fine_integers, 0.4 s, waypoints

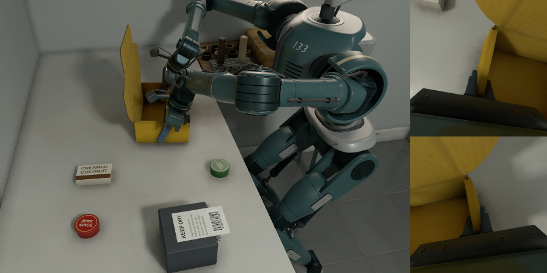R 488 -188 23, 49 -8 -87, -17 -99 -1, 9. L 507 42 26, 40 -6 -91, -16 -99 -1, 9. Base. Camera 585 904 718, -19 -76 -62, -98 22 3
48833,-18824,2312,29936,-2526,7887,906,50675,4195,2575,30387,-2481,6497,870,0,0,0

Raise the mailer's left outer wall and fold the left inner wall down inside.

48846,-19070,1989,29822,-2525,7858,703,50524,4110,1849,29902,-2513,7535,785,3,3,1
